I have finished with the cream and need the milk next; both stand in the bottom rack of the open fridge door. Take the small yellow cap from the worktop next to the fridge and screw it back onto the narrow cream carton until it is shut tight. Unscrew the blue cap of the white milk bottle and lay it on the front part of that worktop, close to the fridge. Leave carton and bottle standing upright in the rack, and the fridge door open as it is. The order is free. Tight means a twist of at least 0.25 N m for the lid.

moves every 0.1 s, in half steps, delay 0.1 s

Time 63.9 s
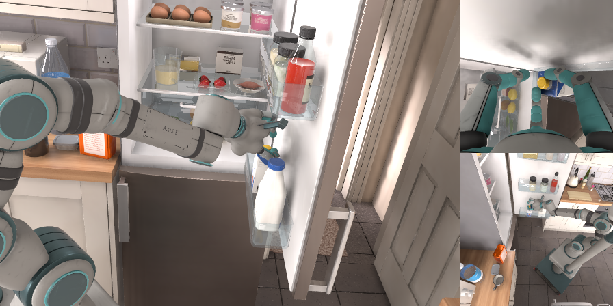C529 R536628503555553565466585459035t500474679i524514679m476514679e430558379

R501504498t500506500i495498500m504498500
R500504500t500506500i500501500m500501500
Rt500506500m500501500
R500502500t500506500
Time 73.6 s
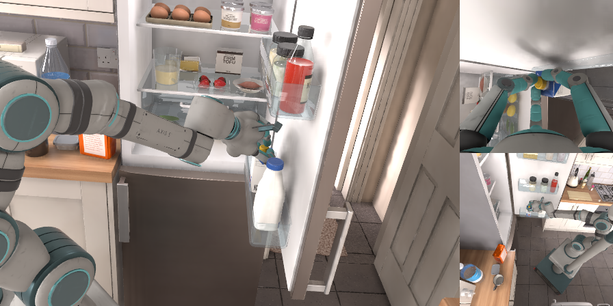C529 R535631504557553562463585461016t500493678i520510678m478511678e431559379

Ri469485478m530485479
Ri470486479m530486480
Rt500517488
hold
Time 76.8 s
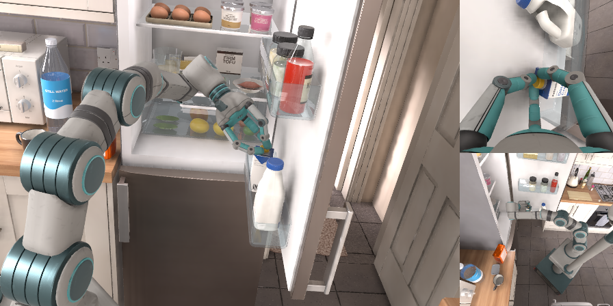C529 R534632505566552445462585535014t500490677i520501677m480505675e450579442

R504544495498538506500
R502544494498524506500
R502544492498510506500
hold
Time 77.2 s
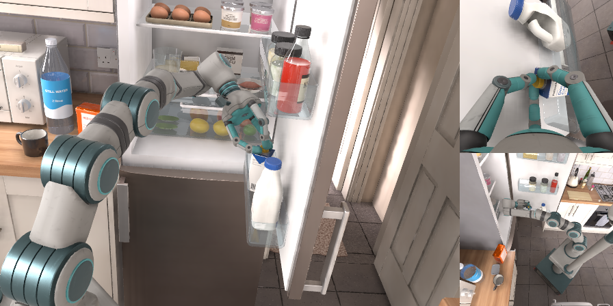C529 R534632505553552433470585543014t500490677i520501676m481505675e455590452

hold
R502542492
R502530492
R502516492
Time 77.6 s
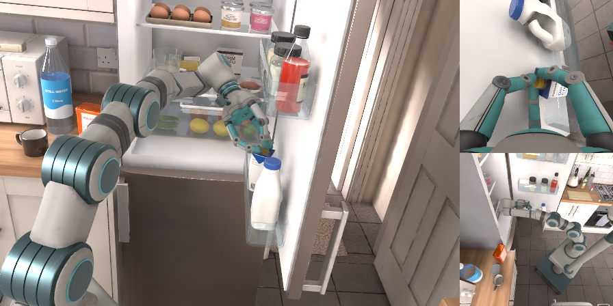C529 R534632505553552433470586542014t500490677i520501676m480505675e455590453

R502508492
R502502494501500504500
R499502496501486504500
R497502497501472503500t500520487i470489479m529488481e476440457
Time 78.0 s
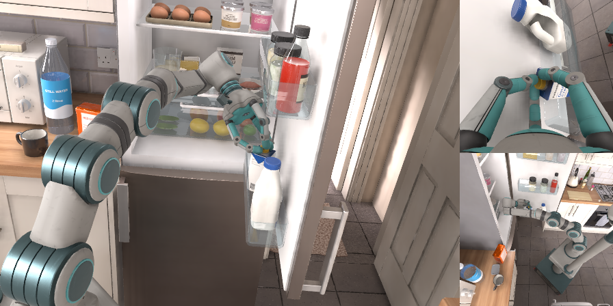C529 R535632504553553433468585541012t500494676i519504677m480507676e455589452

R497504497499464502500
R497504495499462502500
R497504497502462501500
R497504497502466501500
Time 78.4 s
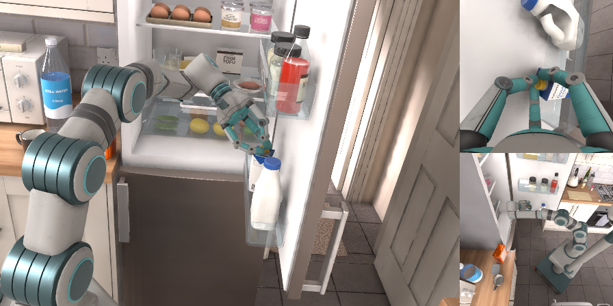C529 R535631504568552449458585531012t500494676i519504677m479507676e450577441

R499504497501478503500m531488479
hold
hold
R500502500t500515491i477491485m524491485
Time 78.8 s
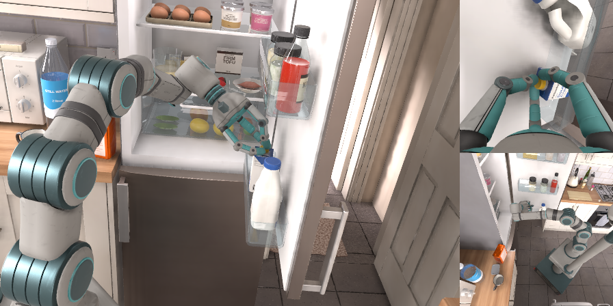C529 R534631504574553459454585525012t500494676i519504677m479507676e447571433

R500498500t500505497i492497496m509497496
R502492501t500499500i501500500m499500500
R502486501t500497500i502501500m497501500
R500480500t500495500i503502500m496501500
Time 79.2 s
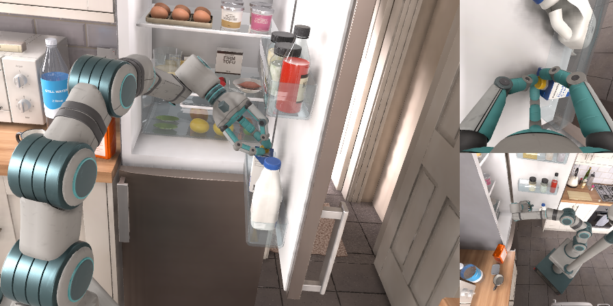C529 R535631504574553459453585525015t500493676i521506678m478509677e447570433

R498474499t500480500i514511500m485511500
R487460494499506497500t500468502i520516501m480515501
R474448481497514495500t500473502i513512501m487512501
R473454460495522494500t500483502m497505501
